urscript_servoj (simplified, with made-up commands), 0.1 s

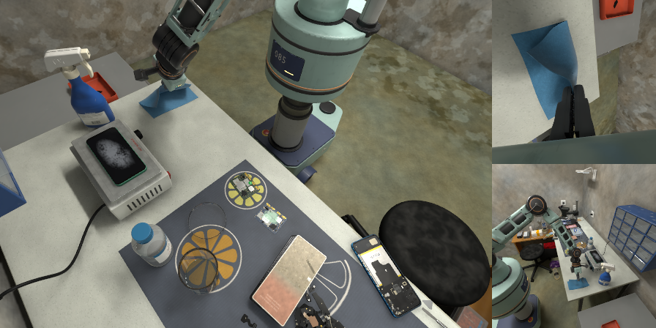R joints -24 57 -33 105 -9 26 13, 556 -128 46, -1 -52 -85, -1 -85 52, 2. Torso joints 129. Camera 805 465 579, -40 -37 -84, -74 66 7
servoj([-0.4269, 0.9926, -0.5793, 1.8385, -0.1570, 0.4503, 0.2245])
rq_move(248)
set_torso([0.129])

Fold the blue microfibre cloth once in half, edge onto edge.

servoj([-0.5477, 1.0919, -0.6597, 1.8090, -0.1590, 0.4961, 0.3337])
rq_move(239)
